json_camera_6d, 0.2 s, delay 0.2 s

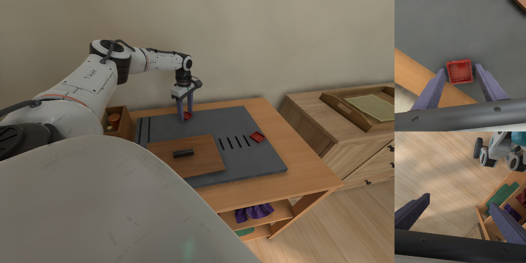R 366 325 -5, 0 72 69, -66 -52 54, 128. L -58 -88 802, 0 72 70, -55 58 -60, 64. Base. Head 49 44. Camera 533, 0 -72 -69
{"right": {"position": [0.366, 0.325, -0.005], "rotation": [-0.756, 0.455, -0.472, -0.655, -0.524, 0.544], "gripper": 0.128}, "left": {"position": [-0.058, -0.088, 0.802], "rotation": [0.832, 0.387, -0.397, -0.554, 0.580, -0.597], "gripper": 0.064}, "base": [0.000, 0.000, 0.000], "head": [0.855, 0.766]}

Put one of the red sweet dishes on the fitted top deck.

{"right": {"position": [0.367, 0.325, -0.005], "rotation": [-0.756, 0.455, -0.472, -0.655, -0.524, 0.544], "gripper": 0.128}, "left": {"position": [-0.058, -0.088, 0.802], "rotation": [0.833, 0.385, -0.398, -0.554, 0.579, -0.599], "gripper": 0.039}, "base": [0.000, 0.000, 0.000], "head": [0.855, 0.767]}
